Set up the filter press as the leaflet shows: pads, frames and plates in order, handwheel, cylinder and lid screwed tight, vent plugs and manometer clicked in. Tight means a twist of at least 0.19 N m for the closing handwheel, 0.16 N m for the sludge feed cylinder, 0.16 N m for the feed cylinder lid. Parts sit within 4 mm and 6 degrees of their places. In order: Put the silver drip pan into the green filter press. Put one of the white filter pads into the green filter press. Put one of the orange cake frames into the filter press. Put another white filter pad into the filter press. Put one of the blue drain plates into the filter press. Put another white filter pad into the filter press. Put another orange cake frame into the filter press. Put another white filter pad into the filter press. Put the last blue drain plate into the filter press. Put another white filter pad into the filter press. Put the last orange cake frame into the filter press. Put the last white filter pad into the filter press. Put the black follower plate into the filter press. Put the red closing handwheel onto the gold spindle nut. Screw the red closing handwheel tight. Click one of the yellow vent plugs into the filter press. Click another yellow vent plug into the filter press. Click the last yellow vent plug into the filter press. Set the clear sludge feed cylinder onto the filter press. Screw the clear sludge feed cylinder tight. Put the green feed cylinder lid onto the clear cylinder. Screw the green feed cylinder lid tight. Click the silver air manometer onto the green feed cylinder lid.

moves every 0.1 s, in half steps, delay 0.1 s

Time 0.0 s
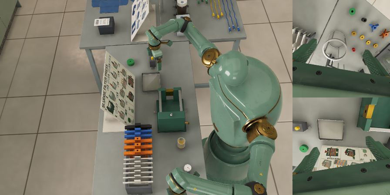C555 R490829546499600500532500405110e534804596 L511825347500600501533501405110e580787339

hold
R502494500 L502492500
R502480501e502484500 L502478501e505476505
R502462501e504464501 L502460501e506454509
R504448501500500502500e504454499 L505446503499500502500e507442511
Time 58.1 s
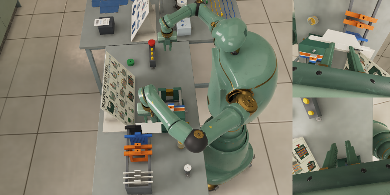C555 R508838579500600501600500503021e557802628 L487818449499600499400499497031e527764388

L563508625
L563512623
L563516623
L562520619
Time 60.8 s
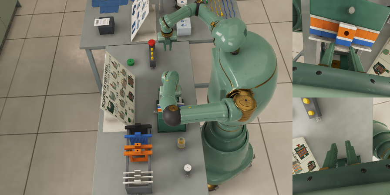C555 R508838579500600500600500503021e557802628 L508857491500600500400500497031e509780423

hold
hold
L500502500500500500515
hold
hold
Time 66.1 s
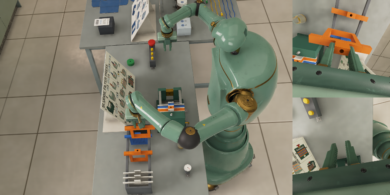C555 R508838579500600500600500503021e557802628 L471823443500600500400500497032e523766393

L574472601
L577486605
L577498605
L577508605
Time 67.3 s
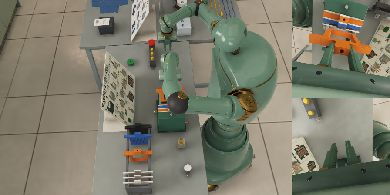C555 R508838579500600500600500503021e557802628 L508824494500600500400500497032e514756424

hold
L502522501
L503548503500502500500
L502580501
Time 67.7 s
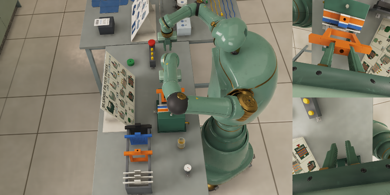C555 R508838579500600500600500503021e557802628 L508829494500600500400500498032e513759424

L500600500
L502602500
L502590500
L502568500
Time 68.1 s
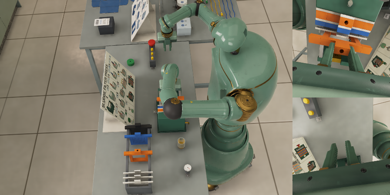C555 R508838579500600500600500503021e557802628 L508852494500600500400500498032e509773426

L501546498
L502524489
L502508481
hold
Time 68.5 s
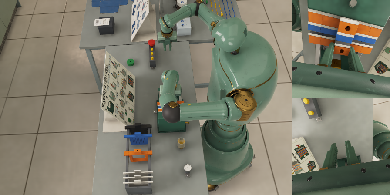C555 R508838579500600500600500503021e557802628 L508857492500600500400500498032e509777425

hold
L501500498
hold
L501500498500500500514
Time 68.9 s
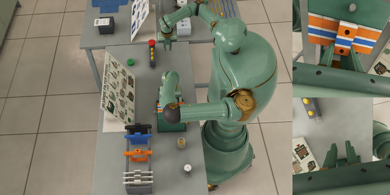C555 R508838579500600500600500503021e557802628 L508857492500600500400500498032e509777424

hold
hold
hold
L500496500
L500480500
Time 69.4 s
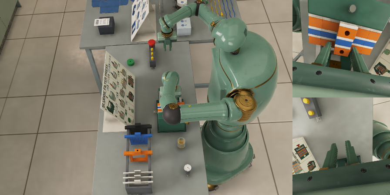C555 R508838579500600500600500503021e557802628 L508857492500600500400500498046e509777424

L500464498
L494460485
L485466464
L469480433
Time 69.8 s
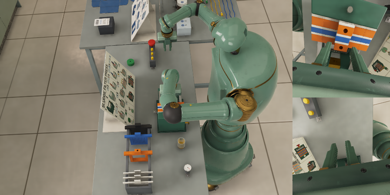C555 R508838579500600500600500503021e557802628 L507850489500600500400500498046e510772420

L454492404
L445500386
L446506379
L446510379
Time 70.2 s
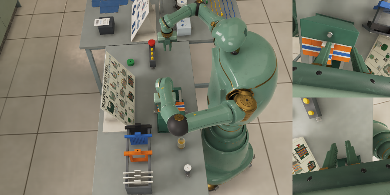C555 R508838579500600500600500503021e557802628 L496849465500600501400500498046e517775399

L444512380
L442512380
L444512380
L444510380
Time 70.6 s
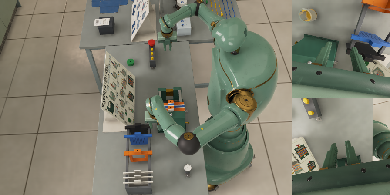C555 R508838579500600500600500503021e557802628 L484852439501600501400501498046e527779384

L444510380
L442510378
L442512380
L445512384e508510492
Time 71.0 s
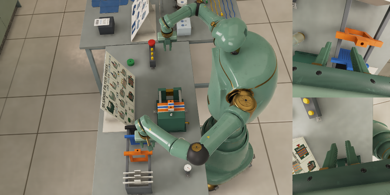C555 R508838579500600500600500503021e557802628 L472854413501600501400501498046e533784378

L449510393
L459504417497498503500
L472504445
L486502475
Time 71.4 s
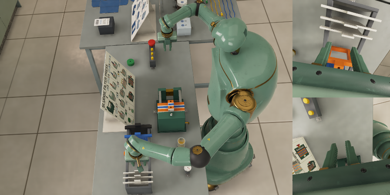C555 R508838579500600500600500503021e557802628 L464856395500600500400500497046e532786378

L494500493
hold
L500498500500500500500
hold
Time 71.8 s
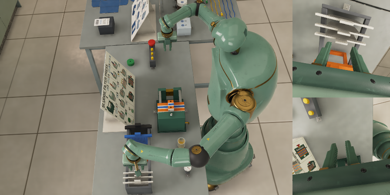C555 R508838579500600500600500503021e557802628 L463856394500600500400500497046e532786379

hold
L501516504
L501534506
L501542504
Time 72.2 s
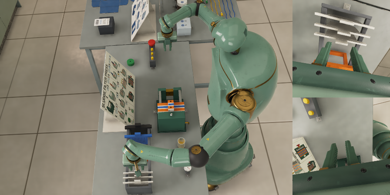C555 R508838579500600500600500503021e557802628 L463861394500600500400500497046e531788379

L500536500
L500526500
L500514500500500502460
L500504502500500502460
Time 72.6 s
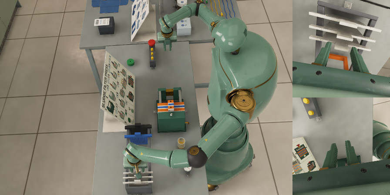C555 R508838579500600500600500503021e557802628 L463866394500600500400500497034e531791380

L502500500500500500466
hold
hold
hold
L500476500
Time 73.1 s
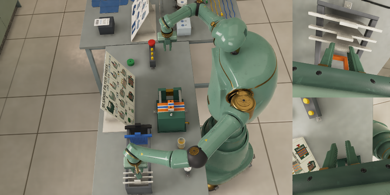C555 R508838579500600500600500503021e557802628 L463866394500600500400500497031e531791380

L500450500
L500414500
L502390501e508446492
L503386503e507442496
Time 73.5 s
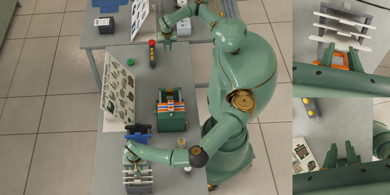C555 R508838579500600500600500503021e557802628 L463853394499600500400499497031e533783378

L507396513
L518406539
L531416567
L543432592
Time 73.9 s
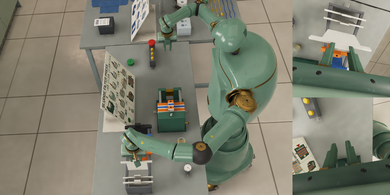C555 R508838579500600500600500503021e557802628 L467829402499600500400499497031e534773378

L549446608
L553458615500500498500
L554468619e486458528
L554480623e480460536
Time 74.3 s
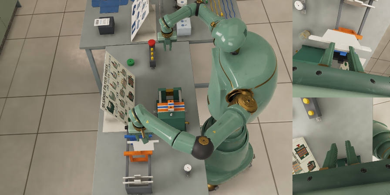C555 R508838579500600501600500503021e557802628 L476820423499600499400499497031e533765381

L557488624e474462545
L557496624e470468553
L556502622
L556506622
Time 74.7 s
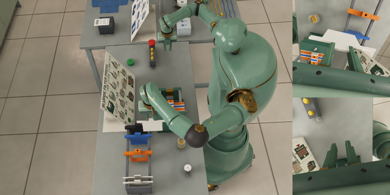C555 R508838579500600500600500503021e557802628 L487818449500600499400500497031e527758392

L557508624
L557512624
L555516625
L554520619
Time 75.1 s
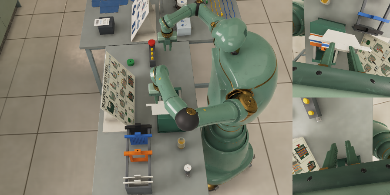C555 R508838579500600501600500503021e557802628 L498820475500600499400500497031e519753411

L551520609
L539514585
L526510557
L515506529
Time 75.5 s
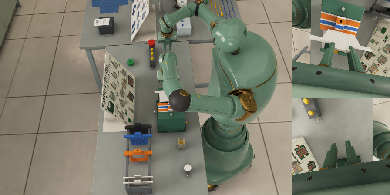C555 R508838579500600500600500503021e557802628 L507824495500600499400500497031e516752428

L506502509
hold
hold
L501522498
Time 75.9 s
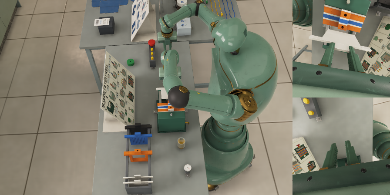C555 R508838579500600500600500503021e557802628 L508824497500600500400500497031e516753428

L501550496501502498500
L501584496
L500604498
L502604500
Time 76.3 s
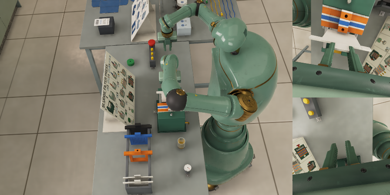C555 R508838579500600500600500503021e557802628 L508841497501600500400501498031e511763429

L502588501
L502566501
L500546500
L500524500
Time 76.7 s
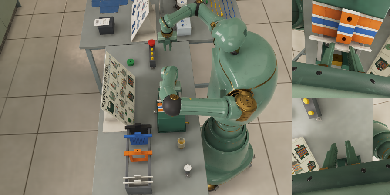C555 R508838579500600500600500503021e557802628 L508855497501600500400501498031e509773431

hold
hold
L500500500
hold
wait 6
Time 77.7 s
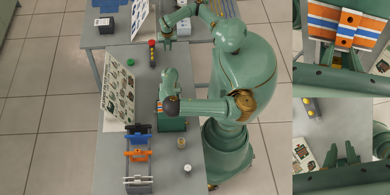C555 R508838579500600500600500503021e557802628 L508857497501600500400501498031e509774431

L500500500500500500515
hold
hold
hold
L502494500
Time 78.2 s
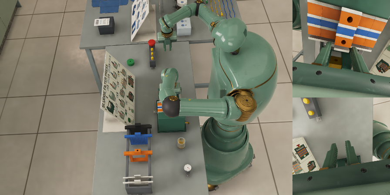C555 R508838579500600500600500503021e557802628 L508857497501600500400501498046e509774431

L502480500
L499466496
L493462489
L480466478
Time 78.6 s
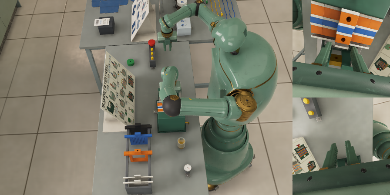C555 R508838579500600500600500503021e557802628 L507850496501600500400501498046e510770429

L458476455
L436488433
L425500419
L420506415
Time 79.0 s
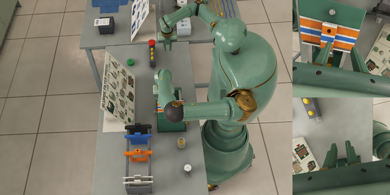C555 R508838579500600500600500503021e557802628 L493848481501600500400501498046e511770417

L417508413500498502500
L417510411
L417510411
L419510413
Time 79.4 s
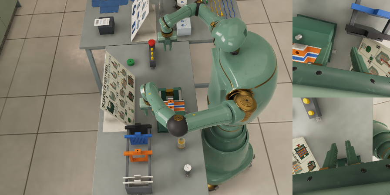C555 R508838579500600500600500503021e557802628 L477850464501600501400501497046e514776406

L422512418
L431516426
L452522448
L473522472
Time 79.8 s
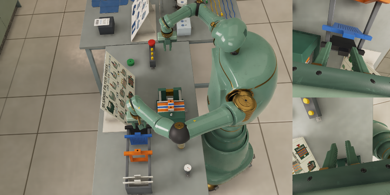C555 R508838579500600500600500503021e557802628 L464854449501600501400501497046e515782402

L489514488
L498504499
hold
hold
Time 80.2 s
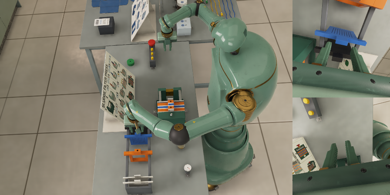C555 R508838579500600500600500503021e557802628 L462856447500600501400500497046e515783402

L500516502
L500534502499500502500
L500542502
L500536500
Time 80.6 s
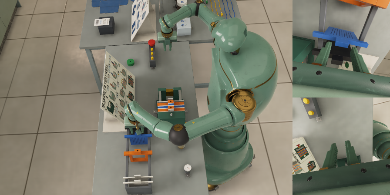C555 R508838579500600500600500503021e557802628 L462862448500600500400500497046e515786403

L500524500500500500500
L502514500500500500460
L502506500500500500460
L502500500500500500469
